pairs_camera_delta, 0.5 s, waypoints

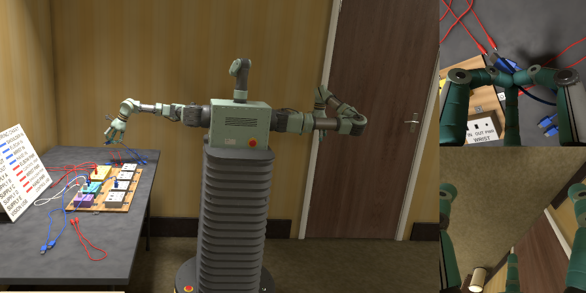R 536 -62 1978, -7 96 27, -8 -28 96, 142, tips 0 -82 147, 71 41 147, -71 41 147. L -635 -26 2053, -49 86 17, -23 -32 92, 2, tips 0 9 132, 6 -4 129, -8 -6 133. Base. Camera 719, 7 -96 -27

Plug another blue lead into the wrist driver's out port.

R: position x=+0 y=+0 z=+0 | L: position x=+65 y=+19 z=-63 rotation rx=+26.2 ry=-16.8 rz=-14.0 grip=-2 thumb thumb_x=+0 thumb_y=-5 thumb_z=-3 index index_x=-2 index_y=+1 index_z=-1 middle middle_x=+6 middle_y=+5 middle_z=-5 | base forward=+0 left=+0 turn_left=+0.0
